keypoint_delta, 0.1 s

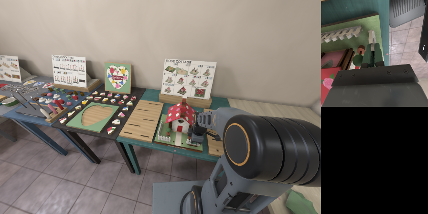R 198 568 342, 0 100 0, -22 0 -98, 6. Base. Camera 630, 0 66 75, 100 0 0

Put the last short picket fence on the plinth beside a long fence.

R501506500499500494501500506 B500500500
